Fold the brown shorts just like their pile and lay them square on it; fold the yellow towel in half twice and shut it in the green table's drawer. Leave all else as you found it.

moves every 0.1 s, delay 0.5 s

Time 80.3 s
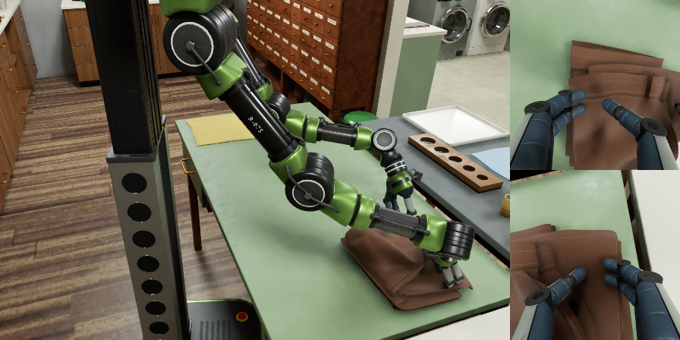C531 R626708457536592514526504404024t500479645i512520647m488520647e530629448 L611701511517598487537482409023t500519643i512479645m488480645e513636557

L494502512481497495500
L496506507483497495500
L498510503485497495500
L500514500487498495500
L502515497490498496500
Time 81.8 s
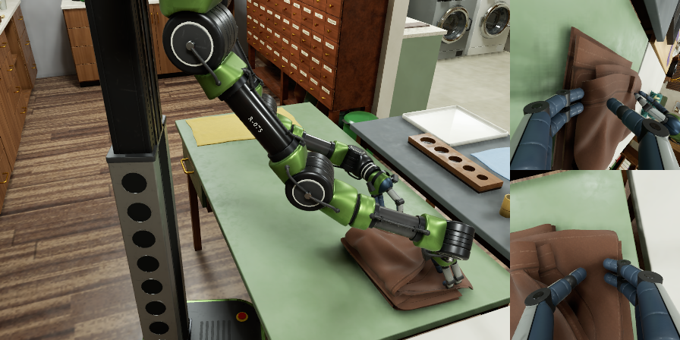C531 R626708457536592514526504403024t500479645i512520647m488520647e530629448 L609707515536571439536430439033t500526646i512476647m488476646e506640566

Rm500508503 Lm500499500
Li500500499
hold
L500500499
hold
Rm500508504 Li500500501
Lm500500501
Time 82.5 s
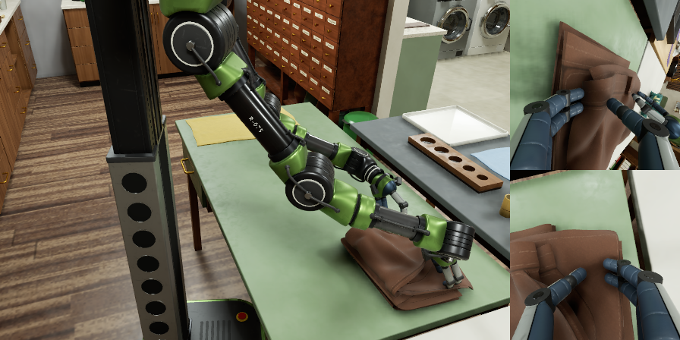C531 R626709457536592514526504404024t500479645i512520647m488521646e530629448 L610707512536571440536430439033t500526646i512476646m488476646e508639565

hold
Rm500508503
hold
L500500499503499500500
L500500498509497501500
L500500497514495502500
L500500497517494503500m500500499
L501500497518494505500
L501499497518495506500
L502499498516495507500t500497499i500503499m500502500
L501500500515495507500t500493498i500506498m500506499
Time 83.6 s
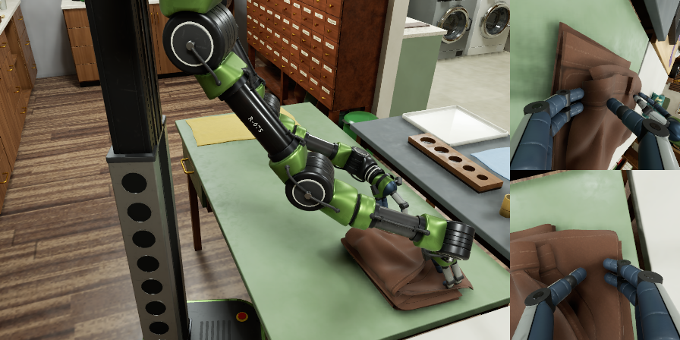C531 R626708457536592514526504404024t500479645i512520647m488520647e530629448 L611707511536574443537432436033t500526646i512476647m488476647e507640564

Rm500508502 L501501501512496506500t500486496i500511497m500511498
L500501502508498504500t500481493i500516495m500516495
L499501502504499503500t500481492i500515495m500516494
L498501503503500503500t500486494i500513496m500514495
L498501503t500488495m500512496
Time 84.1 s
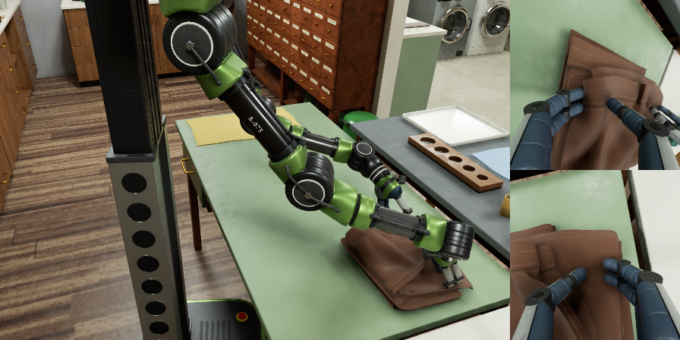C531 R626708457536592514526504404024t500479645i512520647m488520647e530629448 L611708511533589468548456424031t500525645i512477647m488477646e504641560

L498501503
L498501503t500487495i500510497m500512496
L498501503
L498501503t500486494i500510496
L498502503i500511496m500513496
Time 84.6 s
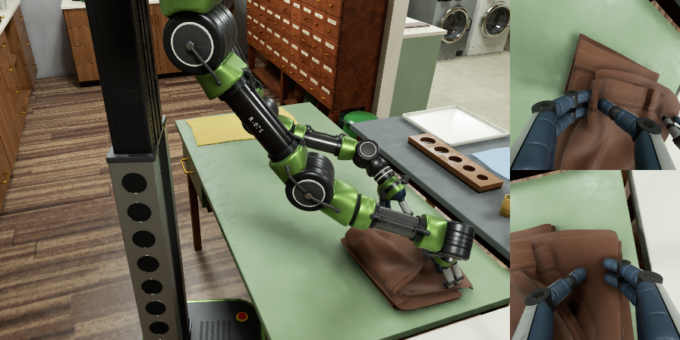C531 R626709457536592514526504404024t500479645i512520647m488520646e530629448 L611708512528593478552466422007t500511641i512489643m488486644e505640559

L498501503t500485494
Lm500513495
Lm500514494
Rm500508503 Lt500484493i500512495
hold
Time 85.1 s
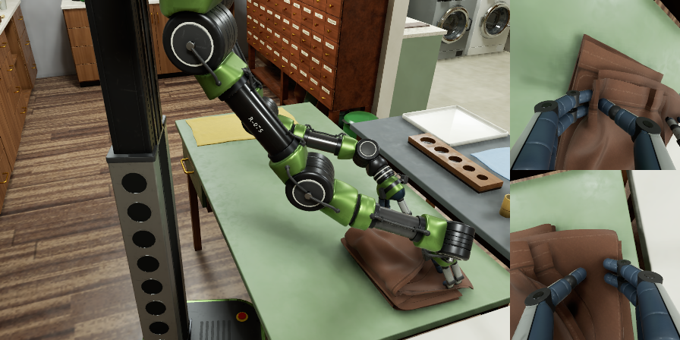C531 R626709457536592514526504404024t500479645i512520647m488520646e530629448 L610709513527594479552467421006t500512642i512490644m488487645e505640560

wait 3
L499499500
L499496500
L500493501
L501490501
Rm500508504 L501491501m500514494
L501494501
hold
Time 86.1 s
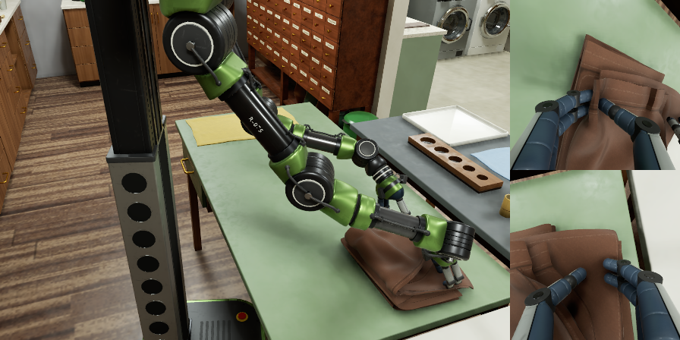C531 R626709457537592514526504404024t500479645i512520647m488520646e530629448 L610709513528594479552467421006t500512643i512490645m488488645e504641560

Rm500508503
hold
hold
L501500500
L503500501501501499500
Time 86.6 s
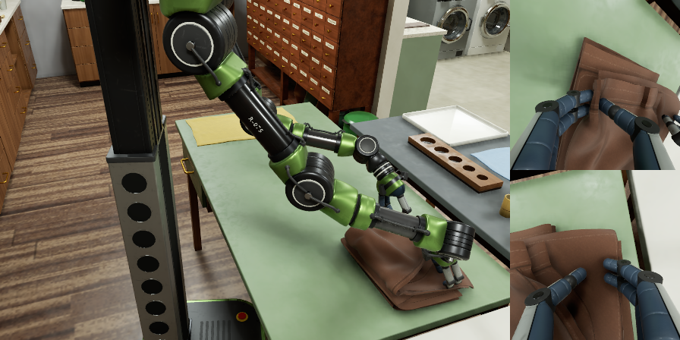C531 R626708457536592514526504404024t500479645i512520647m488520647e530629448 L610706513527594479552467421005t500512643i512490645m488488645e504641560

L506500501501501498500
L508500502502501497500
Rm500509502 L509500502502502497500
L510500502502502497500
L510500503502502497500
L509500503502502497500
L509500503502502497500
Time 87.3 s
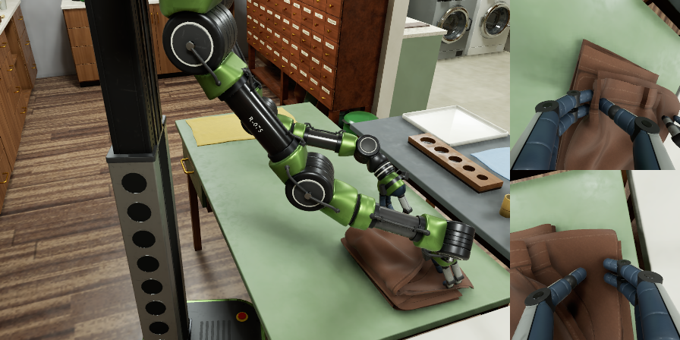C531 R626708457536592514526504404024t500479645i512520647m488520647e530629448 L611706513528594479551467421005t500512643i512490645m488488645e504640560

L509500502503502497500
L509500502503501497500
L509500502502501497500
L510500502502502497500
L509500502502502497500
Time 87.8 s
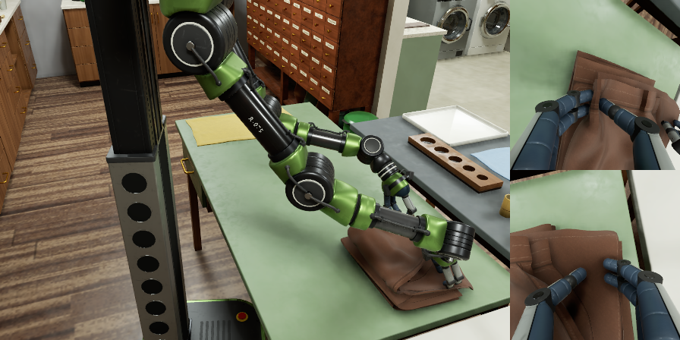C531 R626709457536592514526504404024t500479645i512520647m488520646e530629448 L615706514532593481548467418005t500512643i512490645m488488645e508639560

L508500502502502497500
Rm500508503 L505501502
L504500501
L502499501501500499500
hold
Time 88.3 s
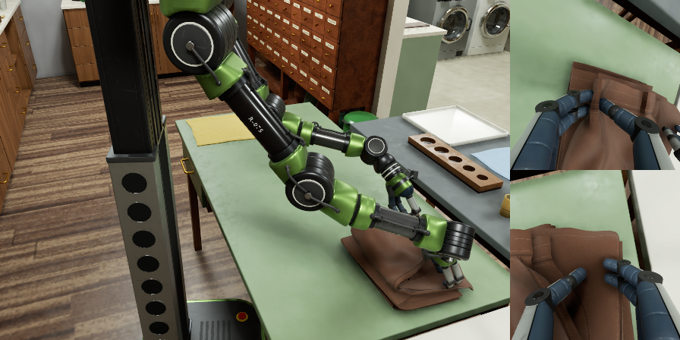C531 R626709457537592514526504404024t500479645i512520647m488520646e530629448 L620706515536592484544468416005t500512643i512490645m488488645e512637559

hold
hold
hold
hold
L500501500
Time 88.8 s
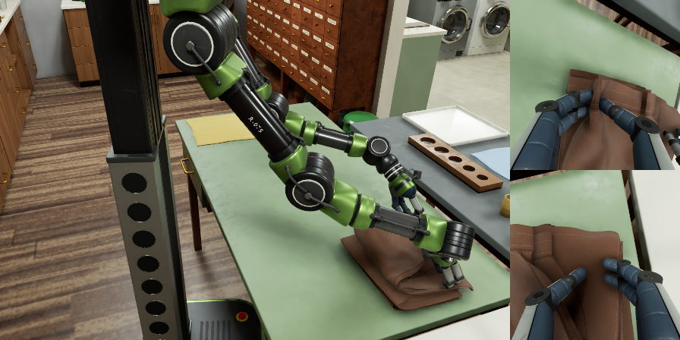C531 R626709457537592514526504404024t500479645i512520647m488520646e530629448 L622706516537592485542469415005t500512643i512490645m488488645e513636559

L500502500
Rm500508504 L499503499
L499504499
L499505499
L499505499
L499504499
L499504499
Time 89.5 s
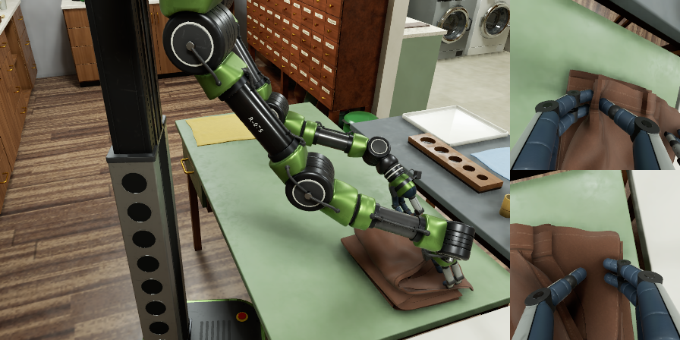C531 R626709457537592514526504404024t500479645i512520647m488520646e530629448 L622707516538591486542469414005t500512643i512490645m488488645e513636558

Rm500509502 L500502499
hold
hold
hold
L498501499
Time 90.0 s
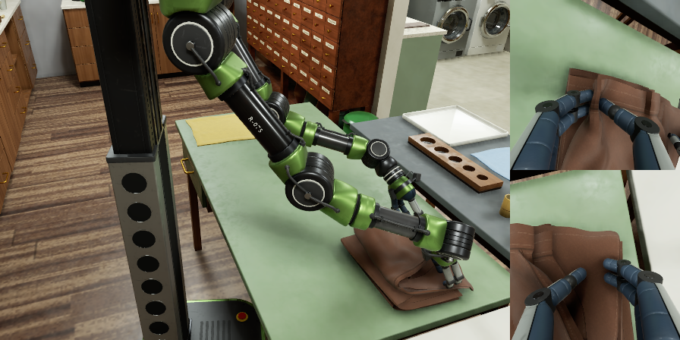C531 R626708457537592514526504404024t500479645i512520647m488520647e530629448 L622709515538591485542469414005t500512643i512490645m488488645e513636558

Rm500508503 L496501499499499500500
L494501498499499501500
L492500498499499501500
L491500497499499501500
L491500497499499501500
L491501497499499501500
L491500498499499501500
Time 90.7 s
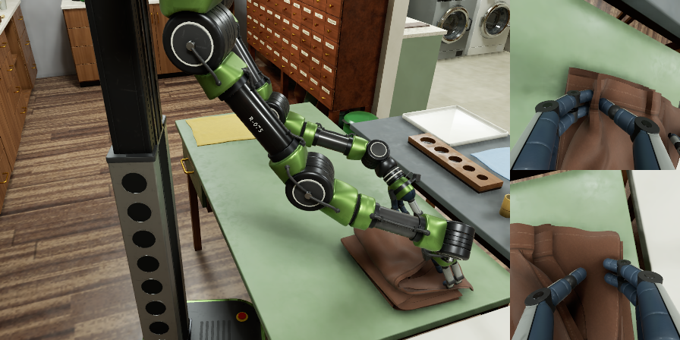C531 R626709457536592514526504404024t500479645i512520647m488520646e530629448 L621709515538591485542469415005t500512643i512490645m488488645e513636558

L491500498499499501500
L490500498499499502500
L490500497
L491500497499499501500
L491500497499499501500
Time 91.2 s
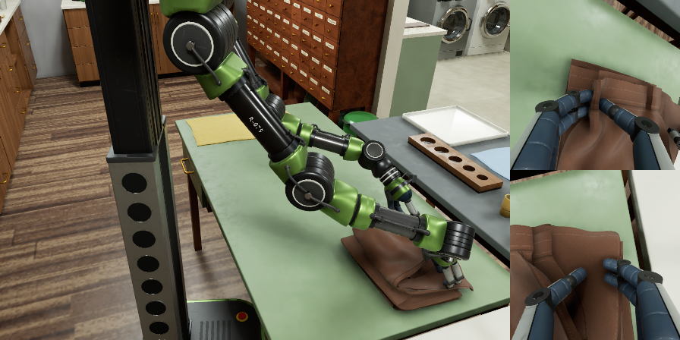C531 R626709457536592514526504404024t500479645i512520647m488520646e530629448 L618709514537592485544468416005t500512643i512490645m488488645e510638558

L491501498499499501500
L491501498499499502500
Rm500508503 L491500498
L492500497499499501500
L493500498
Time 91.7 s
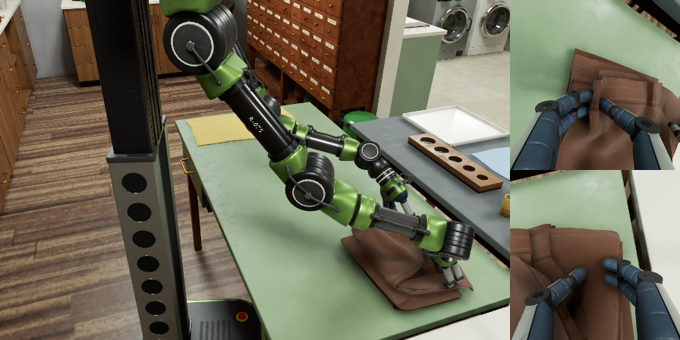C531 R626709457536592514526504404024t500479645i512520647m488520646e530629448 L614709513535592484546468417005t500512643i512490645m488488645e506640559

hold
hold
hold
hold
L502496501501501499500
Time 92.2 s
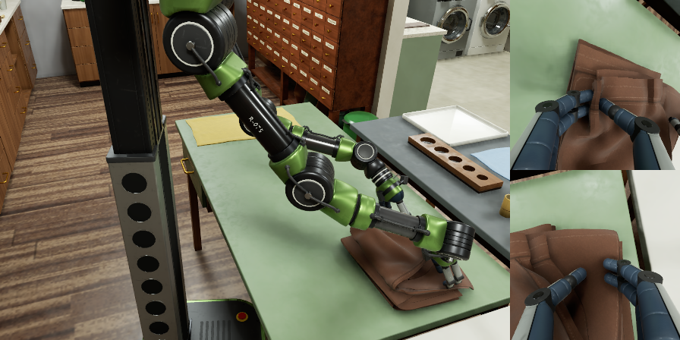C531 R626709457536592514526504404024t500479645i512520647m488520646e530629448 L610709512534592483548467418005t500512643i512490645m488488645e502641559

L505491502501502496500
L507483503502504493500
L506477503503505491500
L505472502503506490500
L502470501503506490500
L500470501503505491500
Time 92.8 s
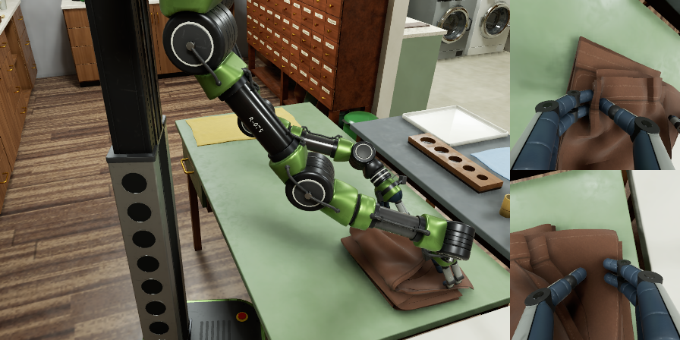C531 R626709457537592514526504404024t500479645i512520647m488520646e530629448 L610708512535592483547467418005t500512643i512490645m488488645e502641559

L498470500503504491500t500484492
L495471498504502491500
L492471497505501490500
L489471496505501491500
L487473495505501492500
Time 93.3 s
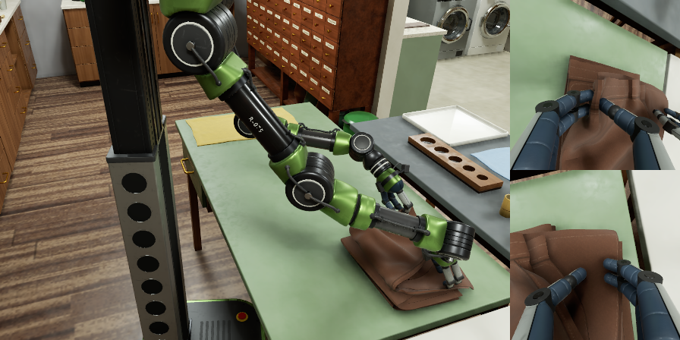C531 R626709457537592514526504404024t500479645i512520647m488520646e530629448 L612696513546587484535465413005t500512643i512491645m488489645e498643561

L485473494504501493500
L484475494504501493500
L483475494504501493500
L483476493504501493500
L482477493504500493500
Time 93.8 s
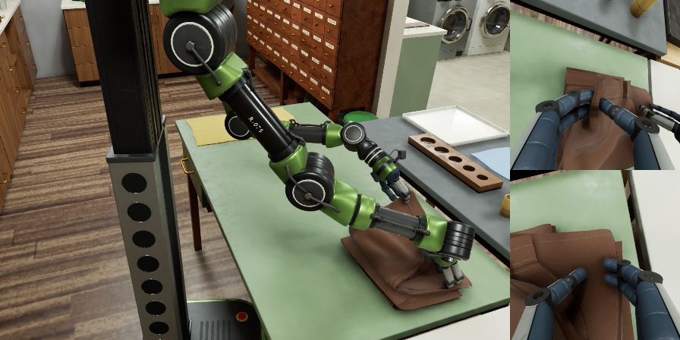C531 R626709457537592514526504404024t500479645i512520647m488520646e530629448 L610685511556582488529467410005t500512643i512491645m488489645e492645562

L481478492505500492500
L479479492505500492500
L478480491505501492500
L477482491504501494500
L476483491504501495500
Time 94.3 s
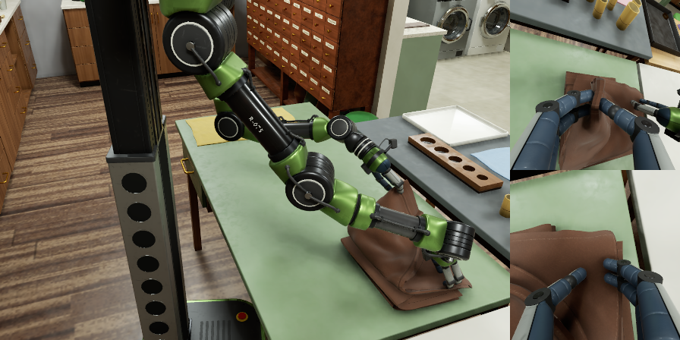C531 R626709457537592514526504404024t500479645i512520647m488520646e530629448 L602673508565575492524470408005t500512643i512491645m488489645e483647563

L476484491503500495500
L475485490503500495500
L474487490503500496500
L474487489503500496500
L474489489503500496500
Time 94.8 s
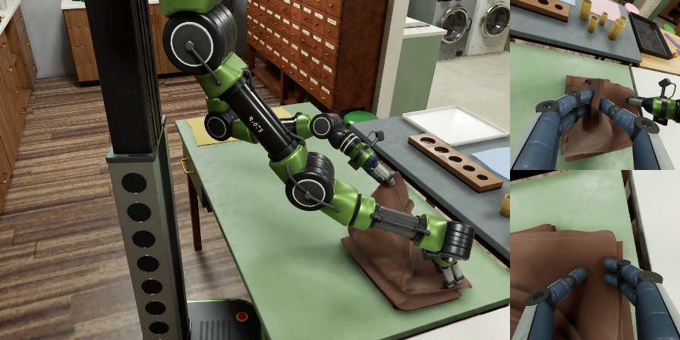C531 R626709457537592514526504404024t500479645i512520647m488520646e531629448 L593665505573568497520474406004t500511643i512491644m488489645e475648565

L474490489503500496500
L473492489503500496500
L473493489503500496500
L476494491502500497500
L481496493502500498500
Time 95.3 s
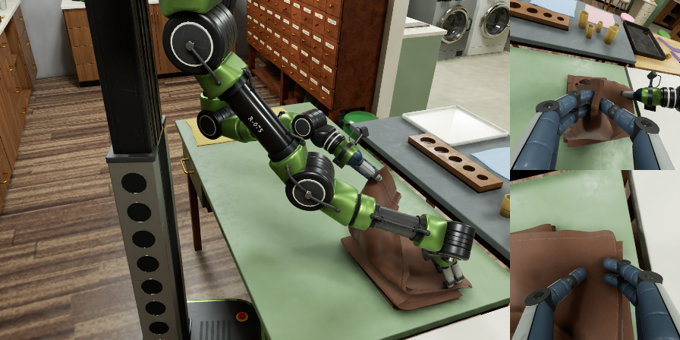C531 R626709457537592514526504404024t500479645i512520647m488520646e531629448 L582659500577563500519477404004t500511643i512491644m488489645e470648569

L489498496
hold
hold
hold
hold
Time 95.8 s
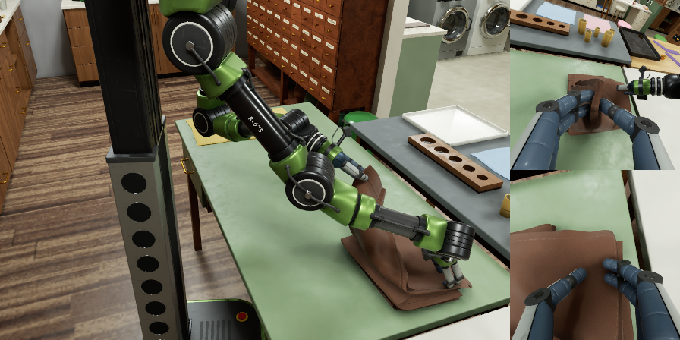C531 R626709457537592514526504404024t500479645i512520647m488520646e531629448 L572656496580559503518480404004t500511643i512491644m488489645e466648572

hold
hold
hold
hold
Rm500509504
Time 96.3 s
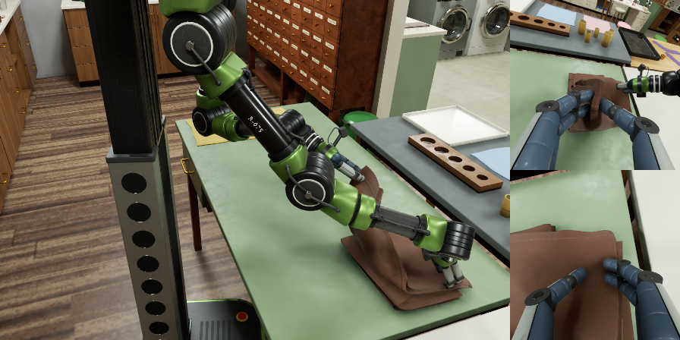C531 R626709457537592514526504404024t500479645i512520647m488520646e531629448 L571656495581559503518481404004t500511643i512491644m488489645e466648572

hold
hold
hold
Rm500509503
hold
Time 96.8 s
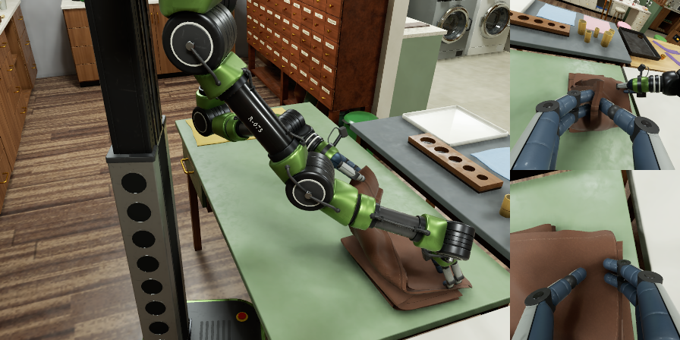C531 R626708457537592514526504404024t500479645i512520647m488520647e531629448 L571656495581559503518481404004t500511643i512491644m488489645e466648572

hold
Rm500509502 L497499499500500499500
L493499498
L488499497501500499500
L485498496501499499500
L483499495501499498500
L483499494501499498500
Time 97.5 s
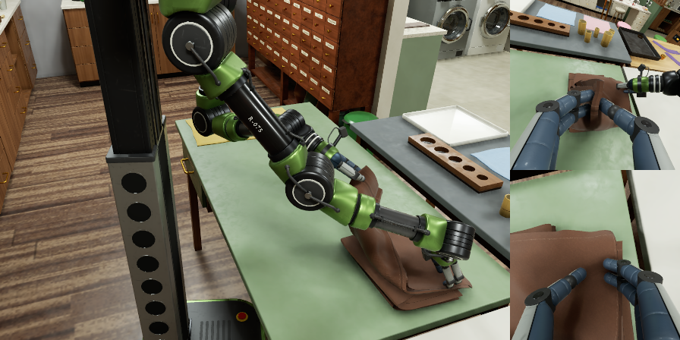C531 R626708457537592514526504404024t500479645i512520647m488520647e531629448 L571656495581559503518481404004t500511643i512491644m488489645e466648572

L483499494502500498500
L483499494
L482500494502499498500
L482500495
L482500495501499499500
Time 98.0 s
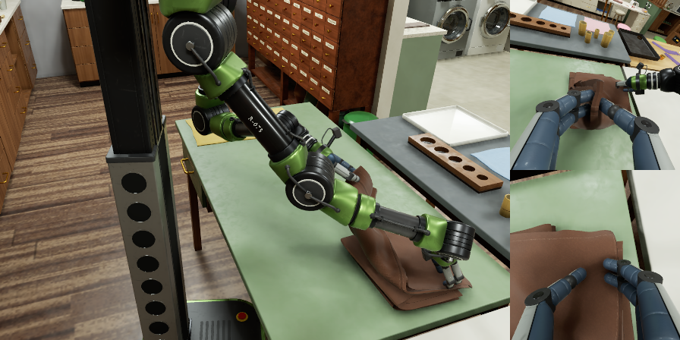C531 R626709457537592514526504404024t500479645i512520647m488520646e531629448 L566655494582558504518481403004t500511643i512491644m488489645e465648574

L483500495501500500500
Rm500508503 L483502495502500501500
L483503494502499501500
L483504494502499501500
L484505495502499501500
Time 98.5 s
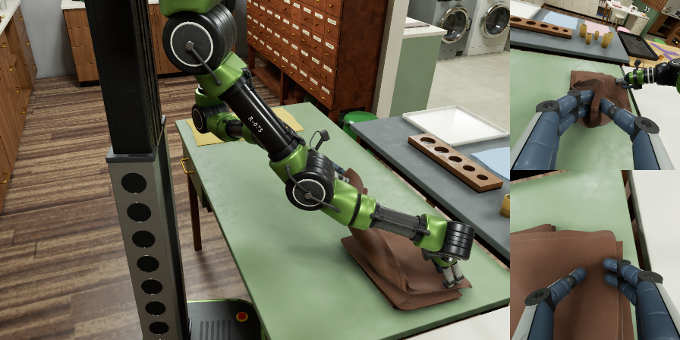C531 R626709457537592514526504404024t500479645i512520647m488520646e531629448 L559655491583555507519483403004t500511643i512491644m488489645e465648576

L487505496502500501500
L490505497
L494503498
hold
hold
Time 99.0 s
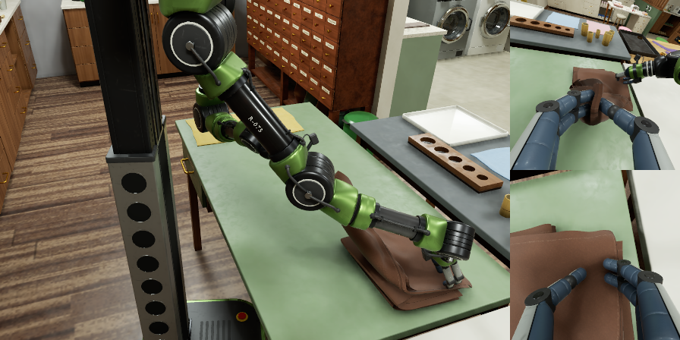C531 R626709457537592514526504404024t500479645i512520647m488520646e531629448 L551657489583555509520486403004t500511643i512491644m488489645e465647577

L499499500
hold
L500499501
L503498503499502500500
L508496506497504500500
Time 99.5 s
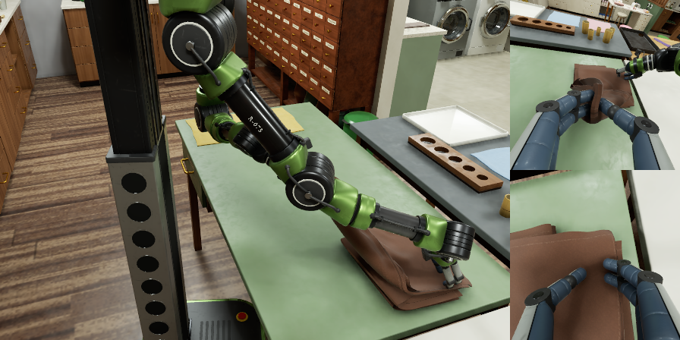C531 R626709457537592514526504404024t500479645i512520647m488520646e531629448 L548658488582556510520488403004t500511643i512491644m488489645e465647577

L515495509494507499500
L521494512492509499500
L524495514491510498500
L525495515490511498500
L526497515490511498500i500511495
L527497515490510498500t500484493m500513495
L527498515490509498500
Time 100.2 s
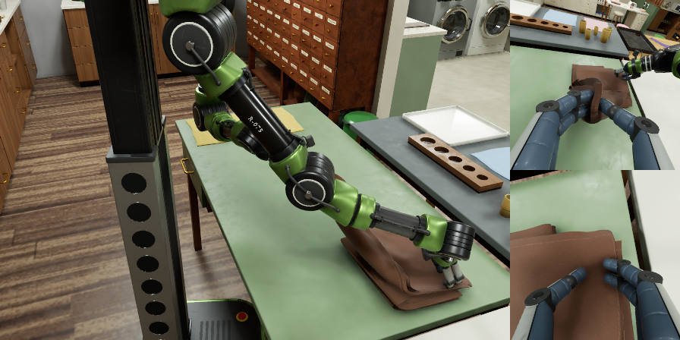C531 R626709457537592514526504404024t500479645i512520647m488520646e531629448 L551657490583556503515483402004t500511643i512491644m488489645e463647580

L527499515490509498500
L526501514490509499500t500484492m500514494
L526502514491509499500i500512495
L526503513491508499500
L526505513491508499500
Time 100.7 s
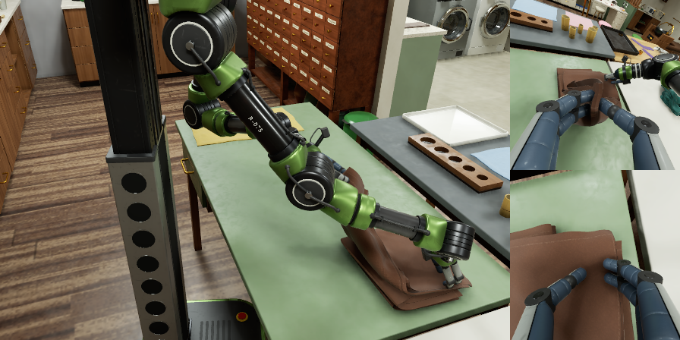C531 R626708457537592514526504404024t500479645i512520647m488520647e531629448 L561656495583554484500471404003t500511643i512492644m488489645e457646582

L526506513491508500500
L526507513491508500500
L526508512491508500500
L526510512491508500500
L526510512491507501500
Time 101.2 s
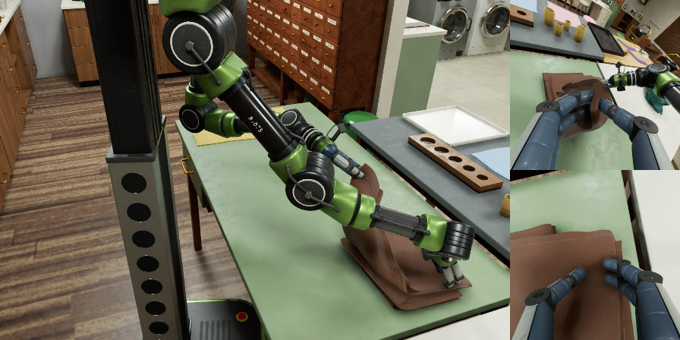C531 R626708457537592514526504404024t500479645i512520647m488520647e531629448 L573657501580549466488458410003t500511643i512492644m488490645e455647577

L526511512492506502500
L525512511492505503500
L524514510493504503500
L523516510493503504500
L523517509493502504500
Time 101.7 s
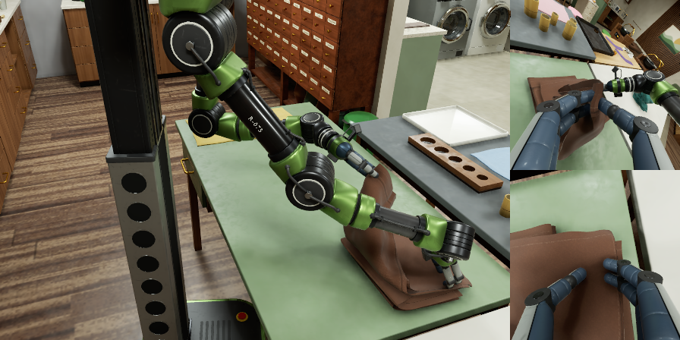C531 R626708457537592514526504404024t500479645i512520647m488520647e531629448 L586661506574543449476445420003t500511643i512492644m488490645e466648570

L522518509492502505500
L520519508492502504500
L516517507494502504500
L512514505495502503500
hold
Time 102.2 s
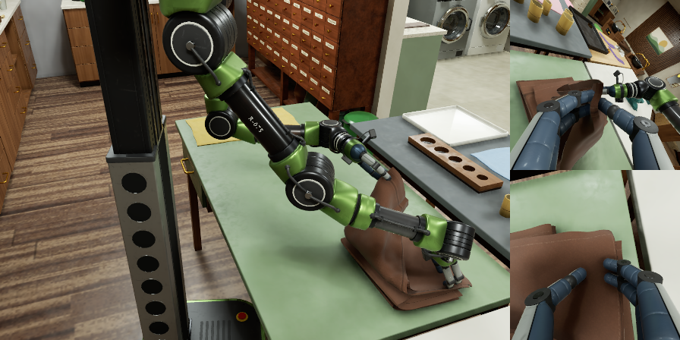C531 R626709457537592514526504404024t500479645i512520647m488520647e531629448 L596667510569540439474435428003t500511643i512492644m488490645e479647568

hold
L501500500
L500500500
hold
hold
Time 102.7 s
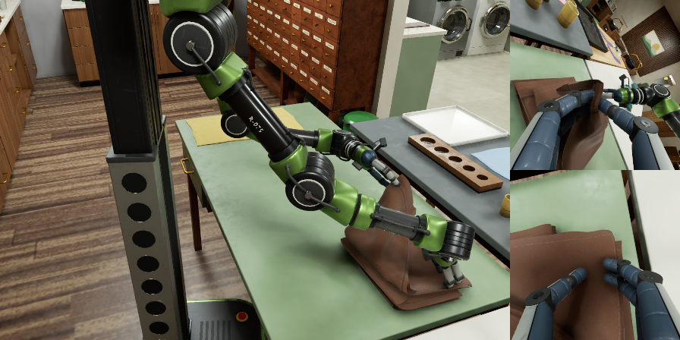C531 R626709457537592514526504404024t500479645i512520647m488520647e530629448 L604674513564537433475427436003t500511643i512492644m488490645e489646568

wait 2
L498496499
L497492498499501499500
L496487497498501499500
L496483495497502499500
L498482492497502499500
L500483489496502498500
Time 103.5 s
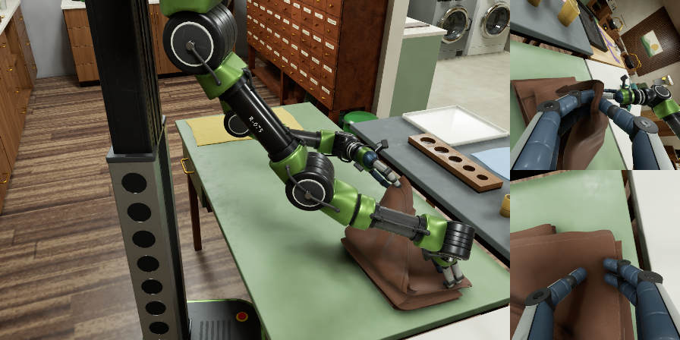C531 R626709457537592514526504404024t500479645i512520647m488520647e530629448 L604674513564537433476427436003t500511643i512492644m488490645e489646568

L504488486495502498500
L507493484494502499500
L510498482494501500500
L511500482494500501500
L512501483495500501500
